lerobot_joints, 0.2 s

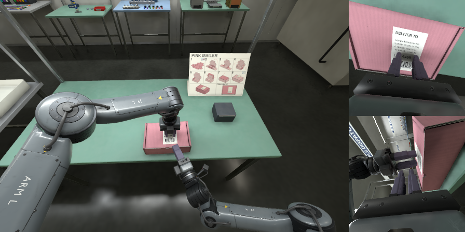R joints 49 28 -109 107 61 -28 -53, 494 39 125, 85 52 0, 0 0 -100, 13. L joints 101 7 -121 68 -66 21 -16, 584 80 99, 0 0 -100, 20 -98 0, 30. Torso joints 386. Base. Head 8 52. Camera 234 10 712, 61 8 -79, 14 -99 0
{"right_j1.pos": 49.3, "right_j2.pos": 28.5, "right_j3.pos": -109.0, "right_j4.pos": 107.4, "right_j5.pos": 61.4, "right_j6.pos": -28.1, "right_j7.pos": -53.4, "right_grip.pos": 14, "left_j1.pos": 101.0, "left_j2.pos": 7.4, "left_j3.pos": -121.1, "left_j4.pos": 68.2, "left_j5.pos": -65.9, "left_j6.pos": 20.6, "left_j7.pos": -16.4, "left_grip.pos": 32, "t1.pos": 385.6, "forward.pos": 0.0, "left.pos": 0.0, "turn_left.pos": 0.0, "pan.pos": 7.9, "tilt.pos": 52.1}

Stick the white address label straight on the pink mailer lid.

{"right_j1.pos": 49.2, "right_j2.pos": 28.5, "right_j3.pos": -109.1, "right_j4.pos": 107.4, "right_j5.pos": 61.4, "right_j6.pos": -28.1, "right_j7.pos": -53.4, "right_grip.pos": 14, "left_j1.pos": 101.9, "left_j2.pos": 9.8, "left_j3.pos": -119.5, "left_j4.pos": 75.3, "left_j5.pos": -66.0, "left_j6.pos": 17.9, "left_j7.pos": -12.4, "left_grip.pos": 32, "t1.pos": 385.7, "forward.pos": 0.0, "left.pos": 0.1, "turn_left.pos": 0.0, "pan.pos": 7.9, "tilt.pos": 52.1}
